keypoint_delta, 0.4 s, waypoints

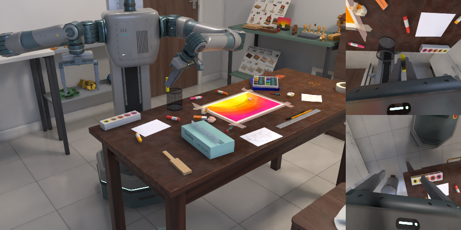R -417 517 1455, 0 100 0, 96 0 29, 128. L -28 524 1528, -46 81 36, -62 0 -78, 14. Base. Camera 686, -1 41 91, 100 2 0

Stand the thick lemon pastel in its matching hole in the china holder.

R500500500 L349505434497497493475497475 B500500500
